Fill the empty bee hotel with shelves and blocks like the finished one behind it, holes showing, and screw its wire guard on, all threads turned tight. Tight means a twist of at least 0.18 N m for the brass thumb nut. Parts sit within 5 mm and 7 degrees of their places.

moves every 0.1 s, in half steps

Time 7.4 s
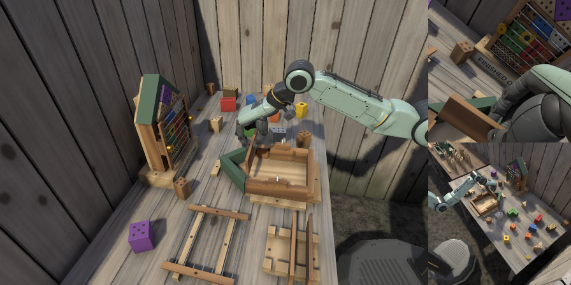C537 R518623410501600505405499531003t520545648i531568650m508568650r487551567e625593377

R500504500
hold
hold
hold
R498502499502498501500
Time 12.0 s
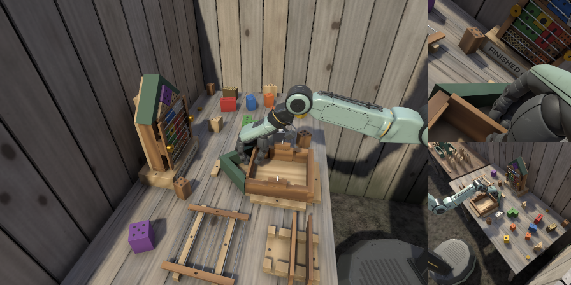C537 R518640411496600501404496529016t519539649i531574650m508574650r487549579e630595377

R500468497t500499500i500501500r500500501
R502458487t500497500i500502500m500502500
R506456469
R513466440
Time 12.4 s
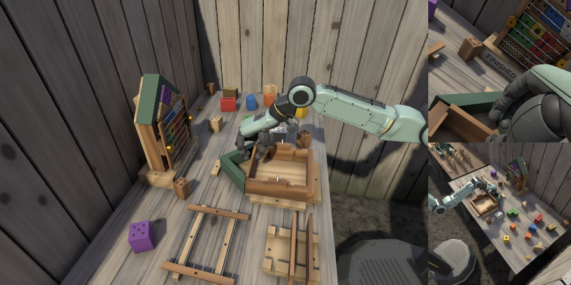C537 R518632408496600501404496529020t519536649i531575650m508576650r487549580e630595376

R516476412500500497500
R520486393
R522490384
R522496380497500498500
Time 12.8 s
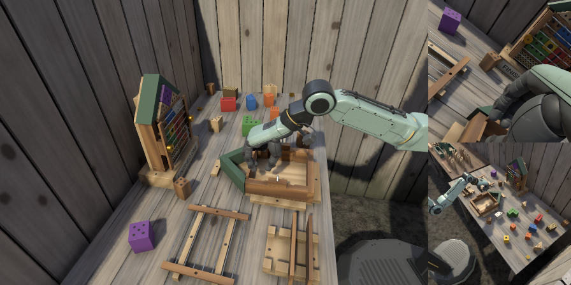C537 R523628385497600501404497529021t519536649i531576650m508576650r487549580e636598368

R522498380
R522500380498498496500
R522504380
R521506381
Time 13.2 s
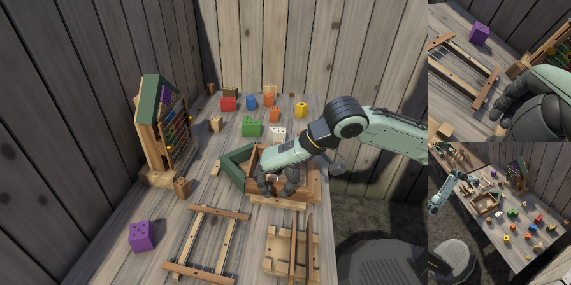C537 R528628359499600501404499529021t519536649i531576650m508576650r487549580e641599362

R520510386498500499500
R519514397
R515518416498500496500
R508522449
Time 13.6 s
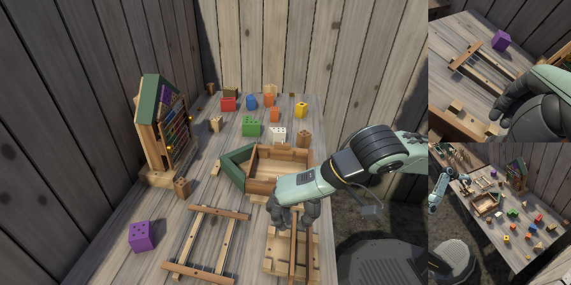C537 R533631336500600500404500529021t519536649i531576650m508576650r487549580e642599357

R504524475
R503516492
hold
hold
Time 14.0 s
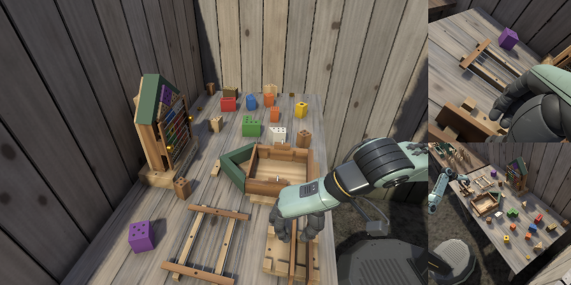C537 R534634333501600500404501529021t519536649i531576650m508576650r487549580e642599356

hold
R497504500
R498508503
R499508502
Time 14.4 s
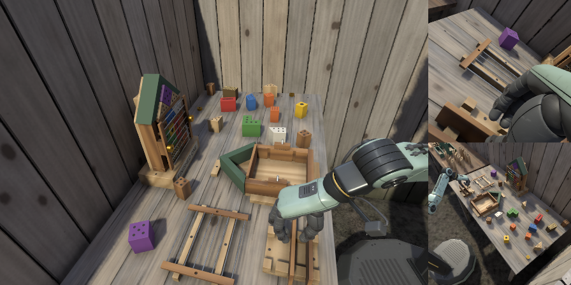C537 R533635333501600500404501529021t519536649i531576650m508576650r487549580e642599356

R500510500
R500518500
R500526500
R500524500
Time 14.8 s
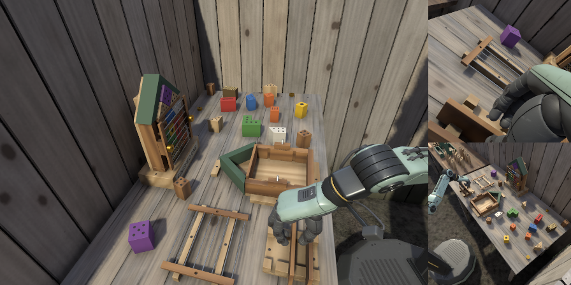C537 R533638333501600500404501529021t519536649i531576650m508576650r487549580e643599357

R502518501
R500510500
hold
hold
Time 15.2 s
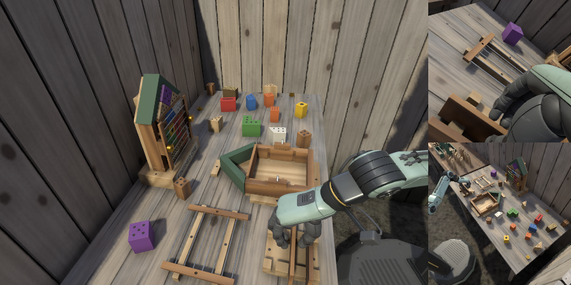C537 R533642333501600500404501529021t519536649i531576650m508576650r487549580e643599357

Rt501504500i500497500m500498500
Rt501507500i500494500m500494500
hold
Rt500506500i500494500m500494500
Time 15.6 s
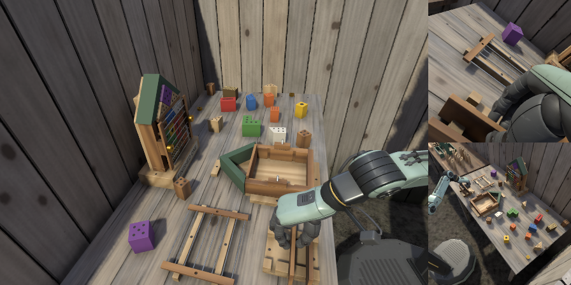C537 R533641333501600500404501529010t520542649i531570650m508571650r487549580e643599357

Rt500506500i500494500m500494500
Rt500506500i500494500m500494500
Rt500503499i499498499m500499499
Rt501512495i498495497m500496497r500500498
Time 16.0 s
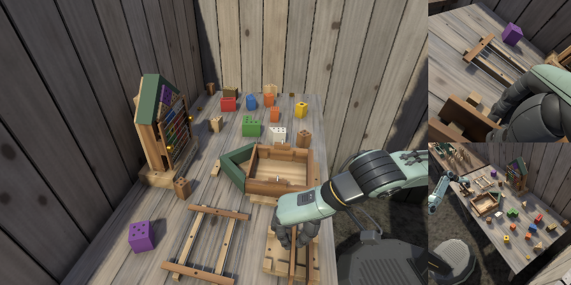C537 R533641333501600500404501529006t520543650i531568651m508568651r487549580e643599357

Rt502520492i498491496m499493495r500500496
Rt503525490i498488495m499489494
Rt502523491r500500496
Rm499490495r500500497
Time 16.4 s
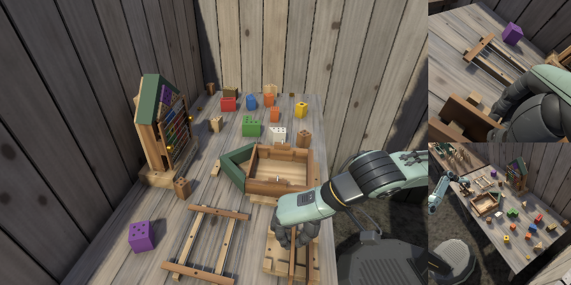C537 R533642333501600500404501529003t520545648i531567650m508568649r487549575e643599357

Rr500500497
Rr500501497
hold
R502496501r500501497
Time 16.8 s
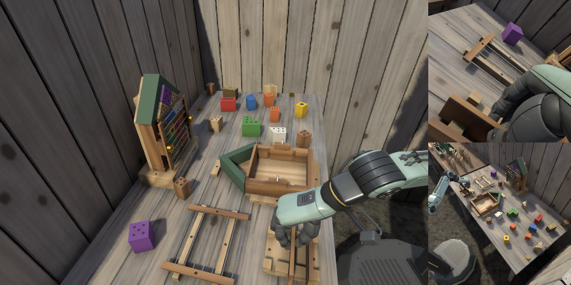C537 R533641333501600500404501529003t520545648i531567650m507568649r487550572e643599357

R502482501
R500464500r500501497
R496442505
R491426516
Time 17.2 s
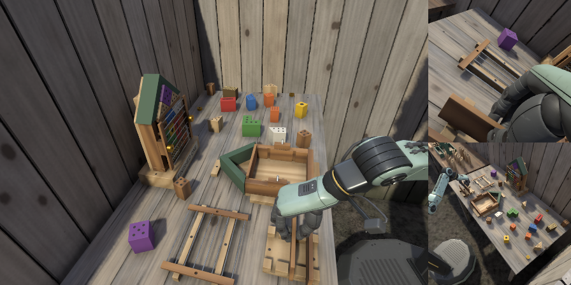C537 R533632334500600500404500529003t519545648i531567650m507568649r487551568e642599357

R477424545r500501499
R464434575503500500500
R459454599503502500500
R462470611
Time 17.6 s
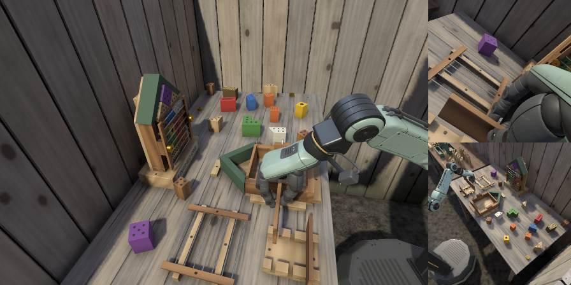C537 R525619352501600501404500530003t519545648i531567650m507568649r487552568e634597358

R472484618503502500500
R482492621504502501500
R494498622
R506502622504502501500
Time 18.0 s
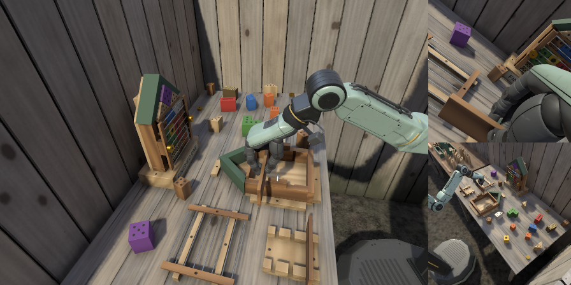C537 R522618379501600502405500530003t519545648i531567650m507568649r487552568e630596366

R519508622
R527512615504502501500
R531518598
R530524577
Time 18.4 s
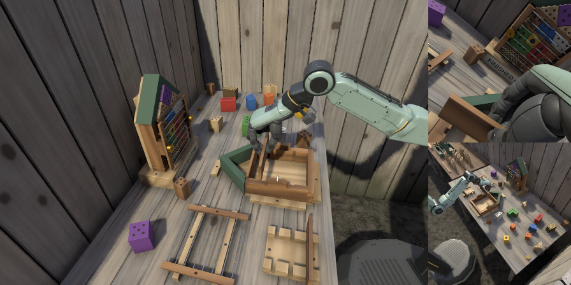C537 R527621402500600504405499531003t519545648i531567650m507568649r487552568e633596372

R523528547
R512528521
R502518507
hold
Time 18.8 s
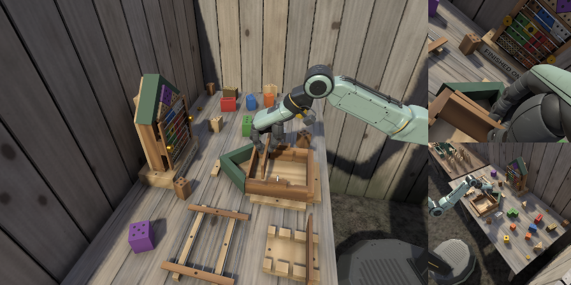C537 R529626407500600504405499531003t519545648i531567650m507568649r487552568e636597374

hold
hold
R501500498
R502500497502498501500
R501500496
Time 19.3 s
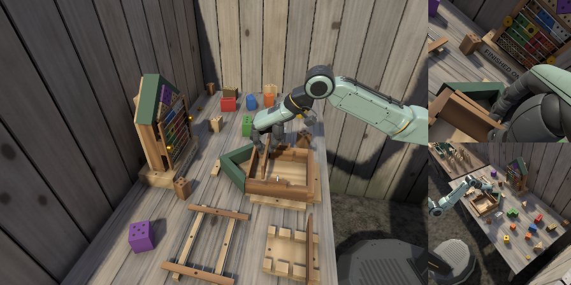C537 R529626407500600505405498531003t519545648i531567650m507568649r487552568e637597373

R500502497
R500504500
R500508500
R500510500498500499500
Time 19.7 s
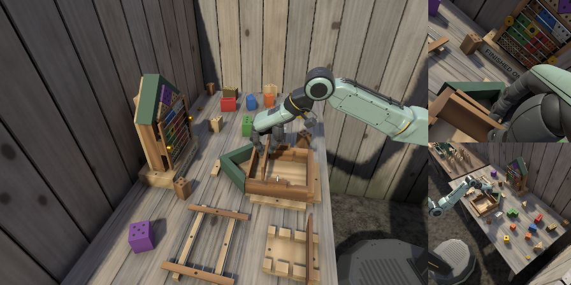C537 R529627407500600505405498530003t519545648i531567650m507568649r487552568e637598373

R501508498497500500500
R500506500496500502500
R502506501496500502500
R502506504496500502500
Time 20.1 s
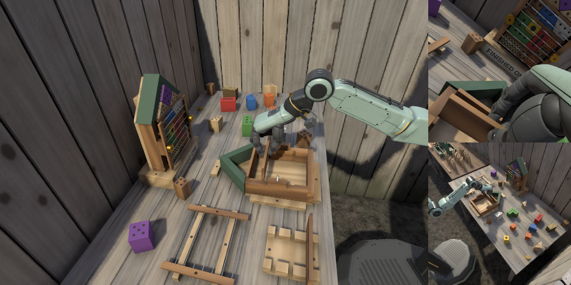C537 R530629407499600502405498530003t519545648i531567650m507568649r487552568e638598373

R502508504494500501500
R500506503
hold
hold
hold
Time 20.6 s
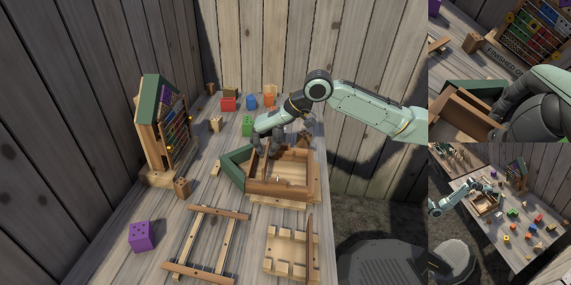C537 R530630407499600500405499530003t519545648i531567650m507568649r487552568e638598374

R500512500
R500526500
R502538501t503522492i497487496m500490496
R500540500499500502500
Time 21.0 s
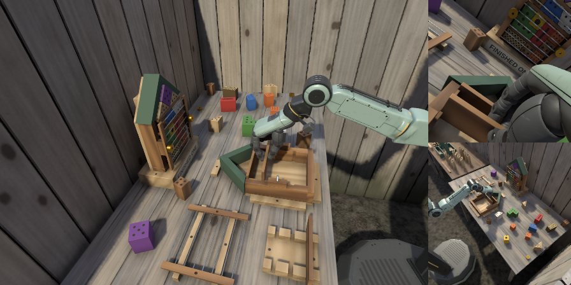C537 R530635407499600500405499530003t519545648i531567650m508568649r487552568e639598373

R500534500
R502524501t502517494i498491496m499493497
R503514500t501506498i500497499m500498499
Rt500500499i500501500m500501500
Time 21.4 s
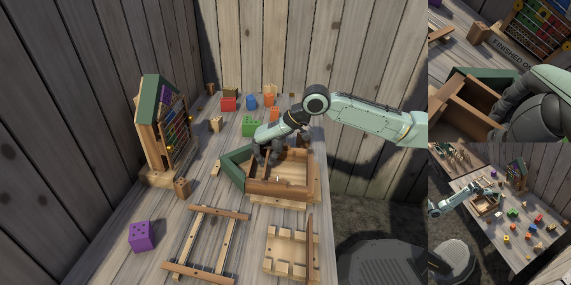C537 R530641407498600500405498530004t519544649i531567650m508568650r487552568e640598373

R500502500t500499500
Ri500501500m500501500
Rt500499500i500501500m500501500
Rt500498500i500503500m500503500
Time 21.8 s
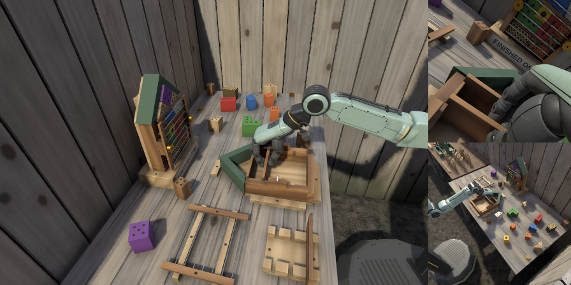C537 R530641407498600500405498530008t519542649i531569651m508569650r487552568e640598373

Rt500495500i500507500m500505500r500499503
Ri500505500r500498507
Rt500498500m500502500r500497508
Rr500498508
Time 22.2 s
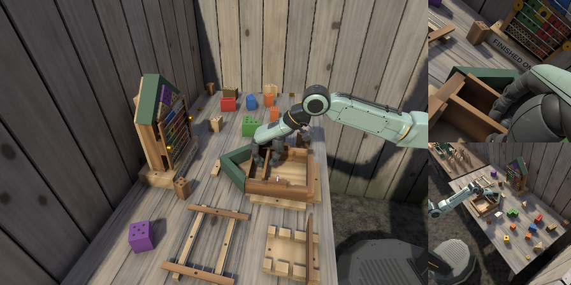C537 R530641407498600500405498530017t519538649i531575651m508574650r487549574e640598373

Ri500500499
Rr500500503
hold
Rm500501500r500500501
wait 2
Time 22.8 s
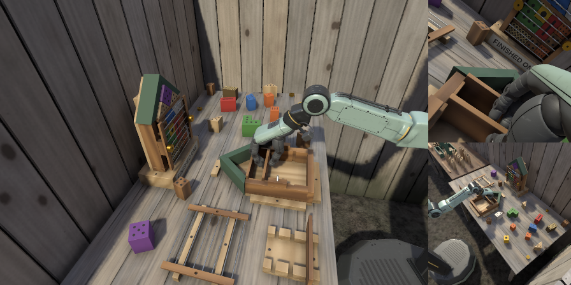C537 R530641407498600500405498530017t519538649i531574650m508574650r487548579e640598373

R500482500
R500464497t500498500i500501500m500503500
R502450487i500502500
R504444471
